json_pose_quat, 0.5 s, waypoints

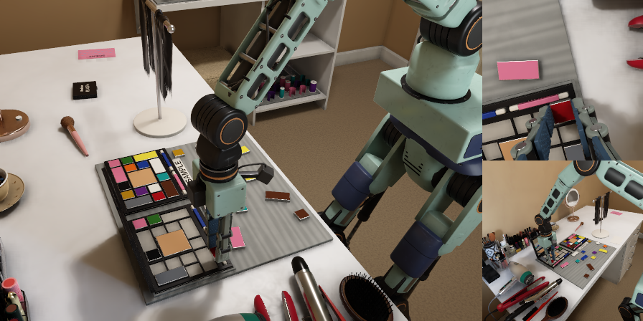R 583 87 66, -2 0 -100, -1 100 0, 26. Base. Camera 832 635 732, -37 -70 -61, -90 43 5
{"arm": {"position": [0.583, 0.087, 0.066], "rotation": [0.009, 0.007, -1.000, 0.001], "gripper": 0.026}, "base": [0.000, 0.000, 0.000]}

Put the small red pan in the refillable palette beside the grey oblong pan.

{"arm": {"position": [0.631, 0.084, 0.054], "rotation": [0.001, 0.003, -1.000, 0.004], "gripper": 0.024}}
